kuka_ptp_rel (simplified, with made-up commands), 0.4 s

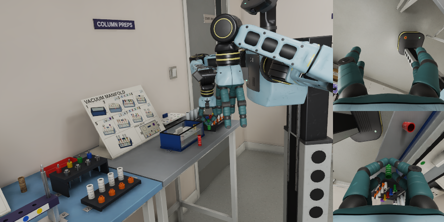R joints 91 38 -100 134 -95 92 -76, 293 -114 98, -2 -17 -99, 99 -12 0, 0, tips 19 -6 130, 19 7 131, -19 14 131, -19 -14 131. L joints 110 104 -81 127 -76 115 -65, 291 418 265, 0 0 -100, 0 -100 0, 112, tips 19 66 131, 19 -66 131, -19 -66 131, -19 66 131. Torso joints 732. Base. Camera 416 1080 451, 6 -97 -23, -99 -4 -9

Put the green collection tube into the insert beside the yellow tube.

R: PTP_REL {A1 7.59, A2 5.67, A3 7.00, A4 -6.20, A5 17.03, A6 2.86, A7 34.74}
